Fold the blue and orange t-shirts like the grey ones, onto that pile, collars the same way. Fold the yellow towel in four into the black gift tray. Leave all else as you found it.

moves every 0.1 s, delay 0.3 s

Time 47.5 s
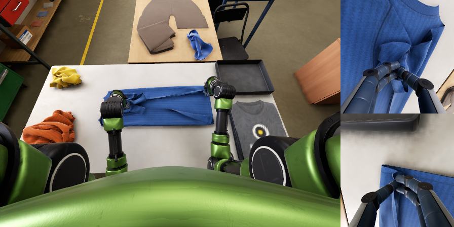C566 R558676366499595532523531408000t500497645i512505646m488503646e555654249 L436670340499595532472469591000t500504645i512497646m488495647e446651223 E499566

L500503497501500500500
L500501499
hold
hold
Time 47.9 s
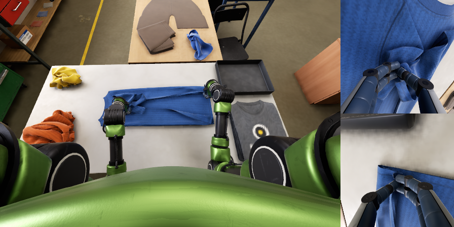C566 R558678365499594534523533408000t500497645i512505646m488503646e555654247 L436676337499594533472468590000t500504645i512497646m488495647e446650219 E499566

hold
L500500495
L499500491
L499500488
L499500487
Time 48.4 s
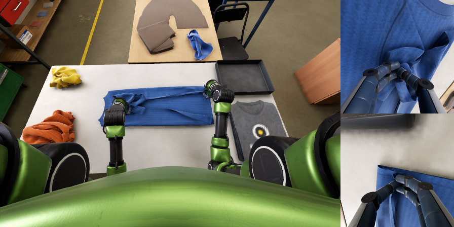C566 R558679365499594534522533408000t500497645i512505646m488503646e555654247 L436676337499594534472467590000t500504645i512497646m488495647e446649218 E499566

L499500487
L499501486
L499501486
L499501487
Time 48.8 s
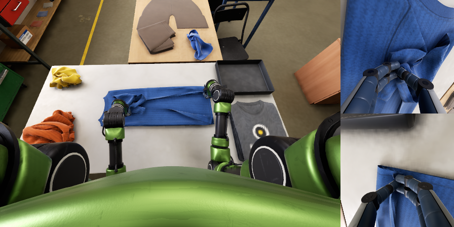C566 R558679365499594534522533408000t500497645i512505646m488503646e555654247 L435677334499594534472467590000t500504645i512497646m488495647e446648215 E499566

L499500491
hold
hold
hold
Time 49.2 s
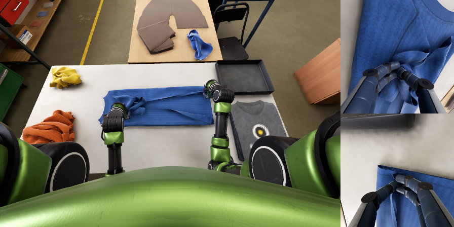C566 R558679365499594534522533408000t500497645i512505646m488503646e555654247 L435677329499594534472467590000t500504645i512497646m488495647e447647210 E499566

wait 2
R500499498 L500499498
R500498497t500520486i500485491m500486491 L500499496t500479486i500515491m500517490
R500498496t500497497i500504498m500505498 L500498495t500502497i500495498m500497497
R500498495t500477501i500520501m500521501 L500498495t500520500i500479500m500484499
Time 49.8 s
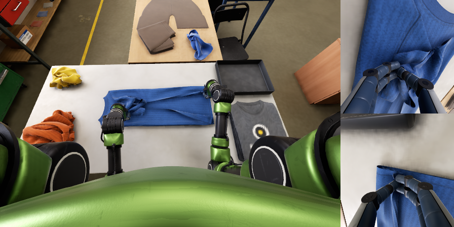C566 R558679365499594534522533408000t500497645i512505646m488503646e555654247 L435677328499594534472467590000t500504645i512497646m488495647e448646209 E499566

R501497495t500477502i500524502 L500498496t500523502m500477501
R501497495t500476502i500521501m500521501 L500498496t500525502i500479501m500477501
R500497496t500488500i500510500m500511500 L500498496t500513501i500489501m500487501
R500498496t500495500i500503500m500506500 L500498495t500505500m500495500
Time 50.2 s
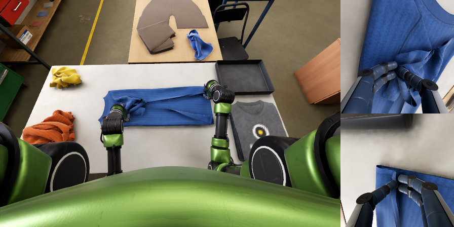C566 R558678364499594534522533408012t500486644i512515646m488514646e554654246 L435677327499594534472467590010t500513644i512486645m488487645e448646208 E499566

R500498496 L500498495
R500496495499500500500 L500497496499500500500i500499500
R500488493497499500500 L498488496497498500500
R500480491494498499500 L495479495494497499500
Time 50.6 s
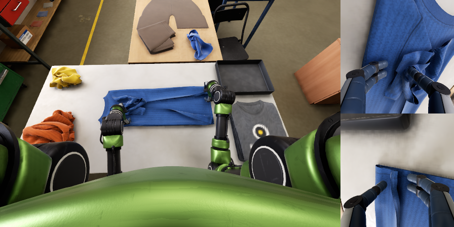C566 R558677363499594534522533408042t500470645i512530647m488529646e554654245 L435676326499594534472467590042t500530645i512472647m488470646e448645207 E499566

R500473490492497499500 L493472495491496498500
R500471490490497499500 L493469494490495498500m500501500
R501471490489497499500 L493468494490495499500
R500470490489497499500 L492469495490495499500
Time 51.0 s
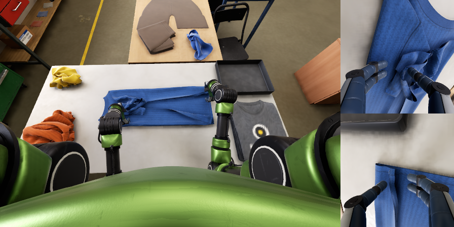C566 R558673361499595530524529407042t500470645i512529647m488529646e554654246 L434672325499595530470471591043t500530645i512471647m488470646e448646208 E499566

R495471489490497499500 L489471503490493499500
R489472489491496499500 L486474512491491498500
R485473490492496499500 L484476519492490498500
R484473491492496499500 L483477521492489498500
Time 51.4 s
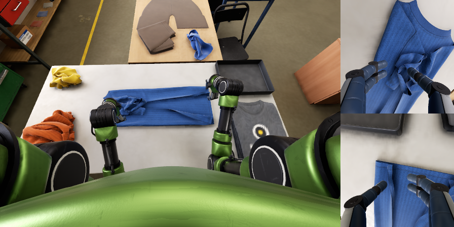C566 R558664357500598519527518405042t500470645i512529647m488529646e555654254 L431662323499598519464482592042t500530645i512471647m488471646e448649218 E499566

R483473490492496500500 L482477522492489499500
R484473489492496500500 L483476522492489499500
R484473489492496500500 L482476522492489500500
R485474491493497500500 L484477520493489500500
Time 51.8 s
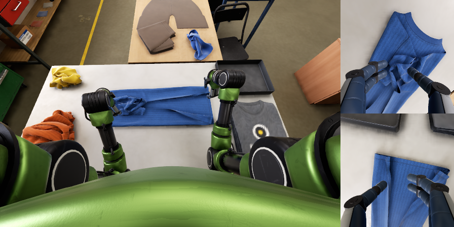C566 R552654354500600508532508406042t500470645i512529647m488529646e555653264 L425653329500600508452493587042t500530645i512471647m488471646e445654243 E499566

R489481493495497500500 L488483514495492500500
hold
L498496502
hold
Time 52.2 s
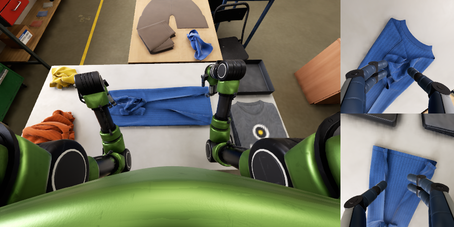C566 R547646350500600501536501407042t500470645i512529647m488529646e555651272 L420646336500600500442500581042t500530645i512471647m488471646e441652262 E499566

hold
hold
R500498500 L500499499
R500495499e500495501 L500495499e500496500
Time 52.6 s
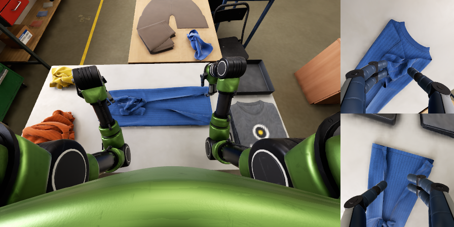C566 R547645350500600500536500407042t500470645i512529647m488529646e554651273 L419645337500600499441501581042t500530645i512471647m488471646e441652265 E499566

R500490499e500490501 L500490499e500490500
R500484499e500483500 L500483499e500483500
R500478499e500478500 L500478499e500478500
R500472499e500474502 L500472499e500474502
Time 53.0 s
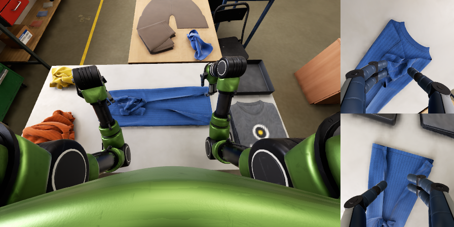C566 R547645350500600500536500407042t500470645i512529647m488529646e554651273 L420645337500600499441501581042t500530645i512471647m488471646e441652264 E499566

R500467499e500472505 L500467499e499472505
R500467499e500471505 L500467499e499472505
R500469499e500472504 L500469499e499472503
R500471499e500472502 L501471499e500473502
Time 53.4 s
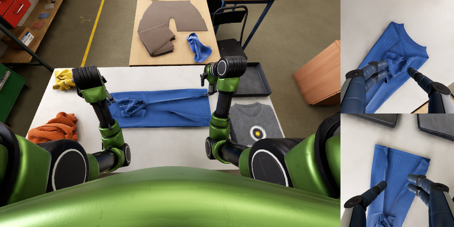C566 R547644350500600500536500407042t500470645i512529647m488529646e554652273 L419645337500600499441501581042t500530645i512471647m488471646e441653265 E499566

R500472499e500473501 L501472499e500473501
R500473499e500473500 L501473499e500473500
R500473499e500473500 L500473499e500473500
R500474499e500473500 L500474499e500473500
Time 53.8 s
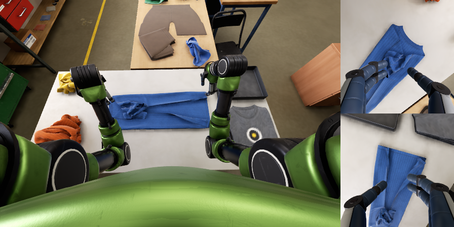C566 R547643350500600500536500407042t500470645i512529647m488529646e554651274 L420644337500600499441501581042t500530645i512471647m488471646e441653266 E499566

R500472499e500473501 L500472499e500473501
R500473499e500473500 L500473499e500473500
R501472499e500472501 L500472499e500473501
R501473499e500473500 L500473499e500473499
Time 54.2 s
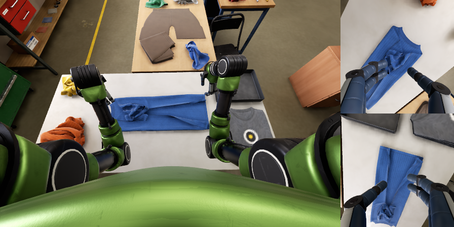C566 R547643350500600500536500407042t500470645i512529647m488529646e554651274 L420644337500600499441501581042t500530645i512471647m488471646e441653266 E499566

R501473499e500473500 L500473499e500473500
R500473499e500473500 L500473499e500473500
R500473498e500473500 L500473499e500473500
R500472498e500473501 L500472498e500473501
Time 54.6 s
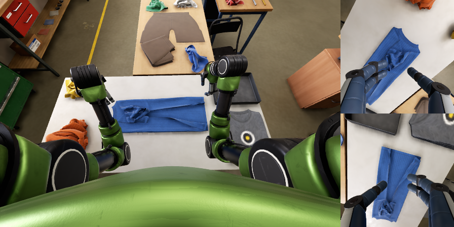C566 R547643350500600500536500407042t500470645i512529647m488529646e554651274 L420644337500600499441501581042t500530645i512471647m488471646e441653266 E499566

R500473499e500473501 L500473498e500473501
R500473499e500473501 L500473499e500473500
R500473499e500473500 L501473499e500473500
R500472499e500473501 L501472499e500473501
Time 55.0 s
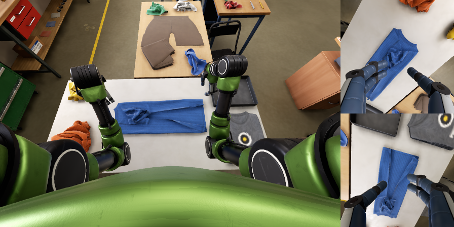C566 R547643350500600500536500407042t500470645i512529647m488529646e554651274 L419644337500600499441501581042t500530645i512471647m488471646e441653266 E499566

R500474499e500473500 L500474499e500473500
R500477499e500474497 L500477499e501474497
R500483499e500478495 L500483499e501478495
R500489498e500485497 L500489498e501485496
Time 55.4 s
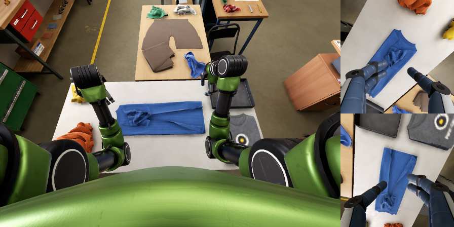C566 R547643350500600500536500407042t500470645i512529647m488529646e554650274 L420644337500600499441501581042t500530645i512471647m488471646e441652266 E499566

hold
hold
hold
hold
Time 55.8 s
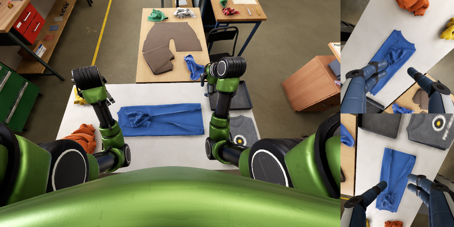C566 R547645350500600500536500407042t500470645i512529647m488529646e554651273 L419646337500600499441501581042t500530645i512471647m488471646e441652264 E499566

B499507497
B497518492
B495530487
B494541482
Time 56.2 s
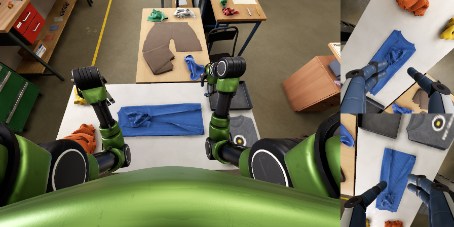C566 R547645350500600500536500407042t500470645i512529647m488529646e554651273 L419646337500600499441501581042t500530645i512471647m488471646e441652264 E499566

B493550478
B492556476
R499499500 L499500500 B492559475
B492558475
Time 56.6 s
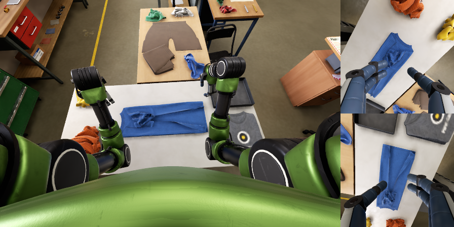C566 R546645350500600500537500407042t500470645i512529647m488529646e553651273 L418645336500600499441500581042t500530645i512471647m488471646e439652264 E499566

B493554476
B493548478
B494540482
L503498499 B496529487
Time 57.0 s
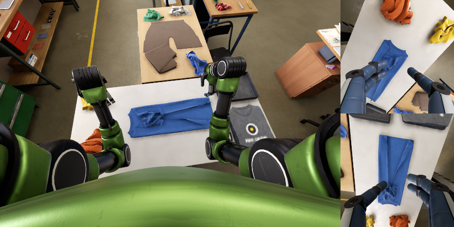C566 R547645350500600500536500407042t500470645i512529647m488529646e558651274 L420646337500600499441501581042t500530645i512471647m488471646e445652265 E499566

B498517493
hold
hold
hold
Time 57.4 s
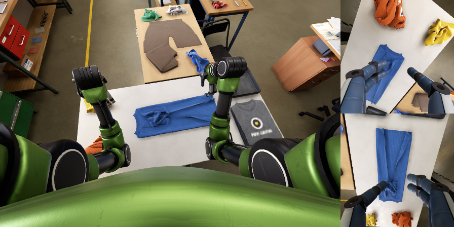C566 R548645350500600500536500407042t500470645i512529647m488529646e557651274 L421646337500600499441501581042t500530645i512471647m488471646e444652265 E499566

hold
hold
hold
hold
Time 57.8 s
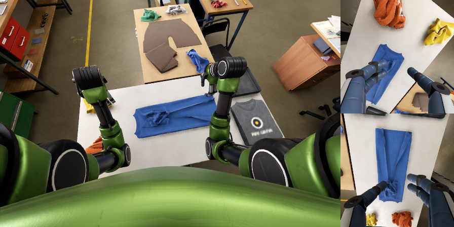C566 R547645350500600500536500407042t500470645i512529647m488529646e553650273 L419645337500600499441500581042t500530645i512471647m488471646e440652264 E499566

hold
hold
hold
hold
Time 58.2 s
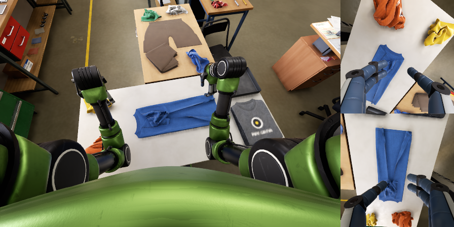C566 R547645350500600500536500407042t500470645i512529647m488529646e555651273 L420646337500600499441501581042t500530645i512471647m488471646e442652264 E499566

hold
hold
R493503502500497500500 L505504506502495495500
R486508506500494500500 L512509513504490490500
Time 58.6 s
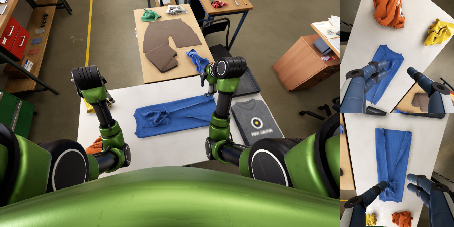C566 R547645350500600500536500407042t500470645i512529647m488529646e554651273 L419645337500600499441501581042t500530645i512471647m488471646e441652264 E499566

R481511509500492500500 L517512519505487486500
R479512510500491500500 L518512521505486484500
R478512509500491500500 L518511521505485484500
R478512508500491500500 L517511520505484484500
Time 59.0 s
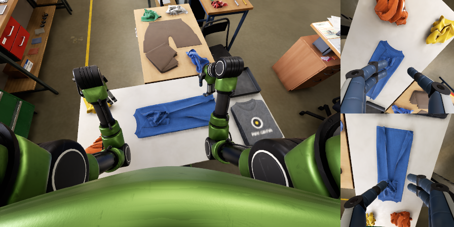C566 R544647351500600499540499408042t500470645i512529647m488529646e554650273 L422647340506600502436503577042t500530645i512471647m488471646e441652265 E499566

R477513507500491500500 L516510520505484484500
R478513507501491500500 L516509520505484484500
R477513506501491500500 L515509520504484484500
R478513506500492500500 L515508520504484484500
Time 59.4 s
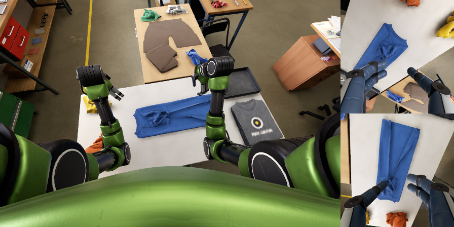C566 R537651354500600499549499413042t500470645i512529647m488529646e552650274 L428651347523597510425512565042t500530645i512471647m488471646e441652265 E499566

R477513505500492501500 L513508520503484484500
R477513504500492501500 L513507520503484484500
R477513503500492501500 L511507519503483485500
R477513503501492500500 L511507519502483485500
